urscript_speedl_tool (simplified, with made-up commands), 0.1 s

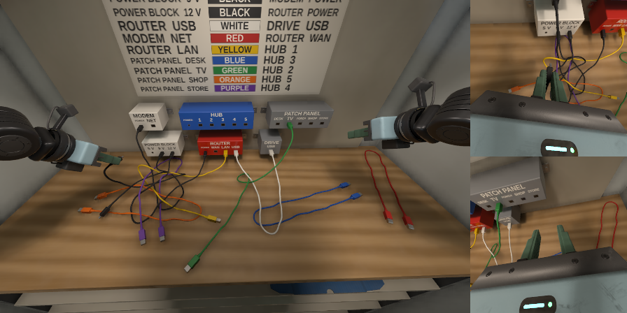R 351 257 402, -8 64 76, 100 1 10, 34. L -352 319 363, 18 80 58, 96 0 -30, 11. Base. Head 0 40. Camera 479, 0 64 76, 100 0 0

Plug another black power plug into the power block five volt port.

right: speedl(in_tool([0.000, 0.000, 0.000, 0.00, 0.00, 0.00]), a=5)
right: rq_move(177)
left: speedl(in_tool([0.021, -0.016, 0.160, 0.50, 0.30, -0.57]), a=5)
left: rq_move(255)
set_base([0.000, 0.000, 0.00])
set_head([0.00, 0.00])
